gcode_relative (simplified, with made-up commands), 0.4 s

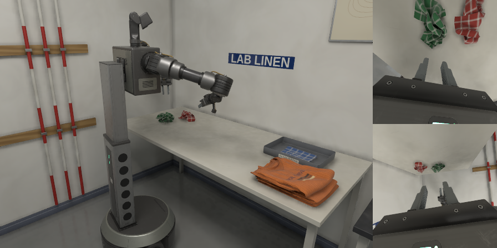R 470 -149 276, 7 85 -52, -99 0 -14, 39. L 453 368 272, 6 0 -100, 79 -62 5, 32. Base. Camera -576 -1574 736, 51 80 -32, 84 -54 1

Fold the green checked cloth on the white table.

T2 G91 G1 X-7.5 Y55.1 Z-63.8 A-0.1 B1.0 C-0.6 S32.0
